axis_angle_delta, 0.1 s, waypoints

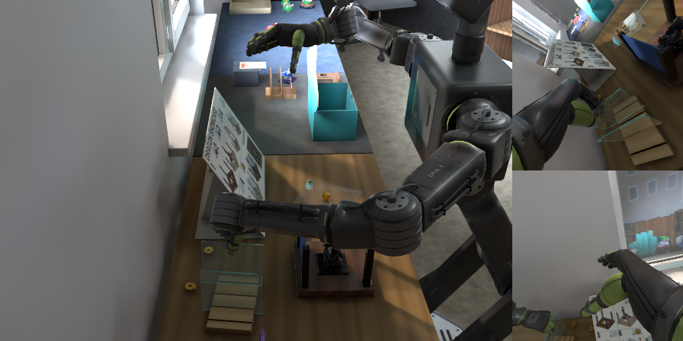R 455 -92 1278, 50 72 -47, 86 -36 35, 96, tips 15 -12 123, 21 106 124, 4 106 125, -13 107 122, -28 104 102. L 553 238 963, 17 -8 -98, 10 99 -6, 0, tips 14 -42 124, 22 -53 125, 6 -53 125, -10 -42 56, -22 -42 51. Camera 480 1144 1754, 1 -84 -54, -100 0 -2

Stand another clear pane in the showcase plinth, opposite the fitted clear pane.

right position: 0.0 -0.1 0.0
left position: 0.0 0.0 6.9; rotation: -0.50 0.72 0.47 0.1; thumb: 0.7 -4.1 -2.6; index: -0.3 2.1 -1.1; middle: -0.2 2.1 -1.4; ring: 0.0 0.0 0.0; little: 0.1 0.1 0.1
